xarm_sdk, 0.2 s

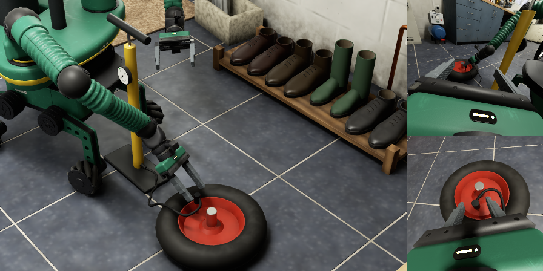R 640 -160 140, 69 -4 -72, -5 -100 0, 60. L 386 162 369, 49 -85 -19, -87 -49 -9, 110. Camera 1400 -1525 1606, -37 69 -62, 88 47 0
right.set_servo_cartesian([639.7, -160.2, 140.2, 179.8, -43.7, -2.7])
right.set_gripper_position(464)
left.set_servo_cartesian([385.8, 162.0, 368.6, -155.4, -78.1, -84.8])
left.set_gripper_position(850)

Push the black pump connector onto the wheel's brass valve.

right.set_servo_cartesian([624.7, -159.1, 179.8, 179.8, -43.6, -2.7])
right.set_gripper_position(579)
left.set_servo_cartesian([385.6, 162.0, 368.6, -155.1, -78.1, -85.1])
